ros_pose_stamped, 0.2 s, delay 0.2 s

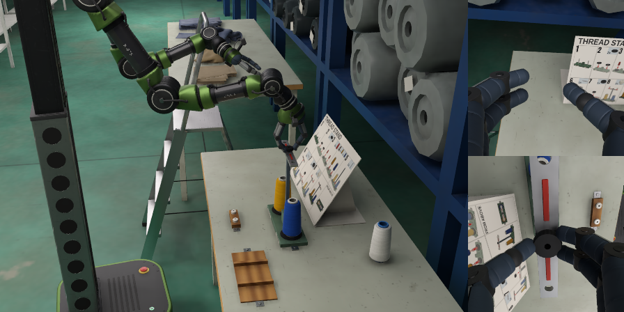R 647 -392 1054, -4 -1 -100, -99 13 3, 20, tips 0 -19 145, 12 19 146, -12 17 146. L 696 114 1164, 80 -18 -57, -22 -98 1, 36, tips 0 27 146, 12 -26 146, -12 -26 147. Base. Camera 44 -1885 1802, 24 87 -44, 96 -27 -2
right_pose: {position: {x: 0.6471, y: -0.3918, z: 1.0542}, orientation: {x: 0.658, y: -0.753, z: -0.009, w: 0.015}}
right_gripper: {position: 0.0200}
right_thumb: {thumb_x: 0.0000, thumb_y: -0.0191, thumb_z: 0.1447}
right_index: {index_x: 0.0115, index_y: 0.0186, index_z: 0.1460}
right_middle: {middle_x: -0.0115, middle_y: 0.0174, middle_z: 0.1464}
left_pose: {position: {x: 0.6961, y: 0.1137, z: 1.1636}, orientation: {x: 0.881, y: -0.097, z: 0.460, w: 0.053}}
left_gripper: {position: 0.0355}
left_thumb: {thumb_x: 0.0000, thumb_y: 0.0269, thumb_z: 0.1455}
left_index: {index_x: 0.0115, index_y: -0.0255, index_z: 0.1463}
left_middle: {middle_x: -0.0115, middle_y: -0.0260, middle_z: 0.1467}
base: {forward: 0.0000, left: 0.0000, turn_left: 0.000}

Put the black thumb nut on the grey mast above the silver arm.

right_pose: {position: {x: 0.6454, y: -0.3929, z: 1.0574}, orientation: {x: 0.763, y: -0.646, z: -0.001, w: 0.003}}
right_gripper: {position: 0.0194}
right_thumb: {thumb_x: 0.0000, thumb_y: -0.0203, thumb_z: 0.1449}
right_index: {index_x: 0.0115, index_y: 0.0196, index_z: 0.1461}
right_middle: {middle_x: -0.0115, middle_y: 0.0183, middle_z: 0.1463}
left_pose: {position: {x: 0.6962, y: 0.1137, z: 1.1636}, orientation: {x: 0.881, y: -0.096, z: 0.461, w: 0.054}}
left_gripper: {position: 0.0358}
left_index: {index_x: 0.0115, index_y: -0.0257, index_z: 0.1463}
left_middle: {middle_x: -0.0115, middle_y: -0.0261, middle_z: 0.1466}
base: {forward: 0.0001, left: 0.0000, turn_left: 0.000}
